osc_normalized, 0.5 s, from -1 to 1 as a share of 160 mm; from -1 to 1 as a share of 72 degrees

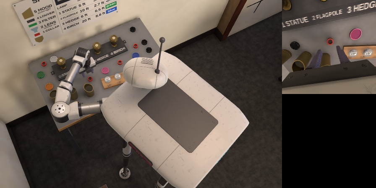R 626 -6 96, -1 0 -100, -25 -97 0, 48. Base. Camera -163 439 1719, 25 -32 -91, -72 -69 5

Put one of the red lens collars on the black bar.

[-0.020, -0.048, -0.261, 0.003, -0.005, -0.024, 0.13, 0.000, 0.000, 0.000]
